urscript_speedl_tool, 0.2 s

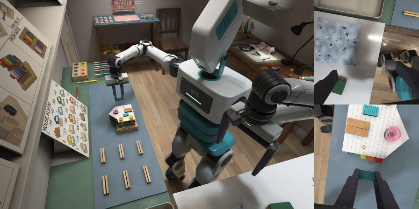R -220 778 956, 0 100 1, -95 0 -32, 31. L 264 509 357, 0 100 0, -57 0 82, 128. Base. Camera 912, 2 65 76, 100 -3 0

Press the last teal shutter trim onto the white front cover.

speedl(in_tool([0.174, -0.045, -0.025, -0.01, 0.04, 0.15]), a=5) # right
rq_move(254) # right
speedl(in_tool([0.000, 0.000, 0.000, 0.00, 0.00, 0.00]), a=5) # left
rq_move(0) # left
set_base([0.000, 0.000, 0.00])
